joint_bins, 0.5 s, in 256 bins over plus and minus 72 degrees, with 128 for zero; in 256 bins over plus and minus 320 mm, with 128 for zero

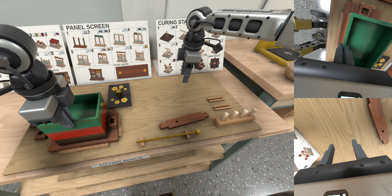R joints 101 42 -105 81 -81 84 -38, 522 -249 134, 0 0 -100, -97 25 0, 50. L joints 103 51 -97 126 -82 88 -16, 346 169 152, 0 0 -100, 100 0 0, 5. Torso joints 374. Base. Head -10 46. Camera 119 -14 448, 68 -12 -72, -17 -98 0

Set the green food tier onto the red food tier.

128 128 128 128 128 128 128 115 128 128 128 128 128 128 128 56 128 128 128 128 128 128
